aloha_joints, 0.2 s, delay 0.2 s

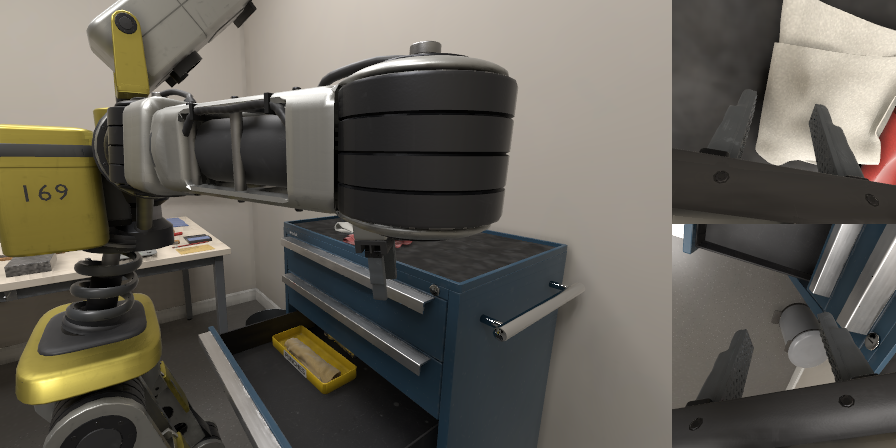R joints 85 76 -84 134 -98 86 -64, 348 -269 420, 17 1 -98, 83 54 15, 56. L joints 84 24 -74 57 -102 89 -144, 610 177 429, 13 -9 -99, 7 -99 10, 46. Torso joints 436. Base. Camera 8 -626 614, 55 81 -20, 83 -56 0
[1.460, 0.421, -1.283, 0.995, -1.780, 1.558, -2.518, 0.42, 1.491, 1.318, -1.473, 2.336, -1.715, 1.497, -1.124, 0.51, 0.436, 0.000, 0.000, 0.000]

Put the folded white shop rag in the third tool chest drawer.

[1.434, 0.420, -1.288, 0.994, -1.784, 1.529, -2.522, 0.42, 1.491, 1.318, -1.474, 2.336, -1.715, 1.497, -1.124, 0.51, 0.436, 0.000, 0.000, 0.000]
